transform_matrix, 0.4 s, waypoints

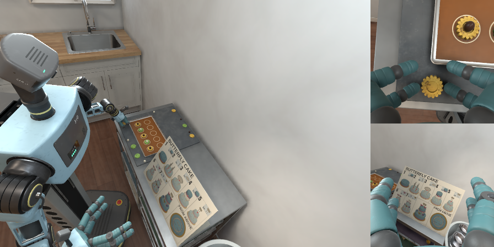R 328 -267 400, 64 77 -7, 76 -60 26, 112, tips 19 -66 131, 19 66 131, -19 66 131, -19 -66 131. L 169 469 15, 38 25 -89, 55 -83 1, 35, tips 19 26 110, 19 -25 110, -19 -25 110, -19 25 110. Base. Camera 455 -445 988, 10 70 -71, 99 -1 14
right matrix: -0.159 0.756 0.635 0.328 0.220 -0.600 0.769 -0.267 0.962 0.262 -0.070 0.400; gripper: 0.112; thumb: 0.019 -0.066 0.131; index: 0.019 0.066 0.131; middle: -0.019 0.066 0.131; ring: -0.019 -0.066 0.131
left matrix: 0.741 0.551 0.384 0.169 0.492 -0.834 0.248 0.469 0.457 0.005 -0.890 0.015; gripper: 0.035; thumb: 0.019 0.026 0.110; index: 0.019 -0.025 0.110; middle: -0.019 -0.025 0.110; ring: -0.019 0.025 0.110
base: 0.000 0.000 0.000

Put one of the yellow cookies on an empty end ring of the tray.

right matrix: -0.159 0.756 0.635 0.328 0.220 -0.600 0.769 -0.267 0.962 0.262 -0.071 0.400
left matrix: 0.743 0.548 0.385 0.169 0.486 -0.837 0.253 0.470 0.460 -0.001 -0.888 0.017; gripper: 0.017; thumb: 0.019 0.017 0.109; index: 0.019 -0.018 0.109; middle: -0.019 -0.016 0.109; ring: -0.019 0.018 0.109
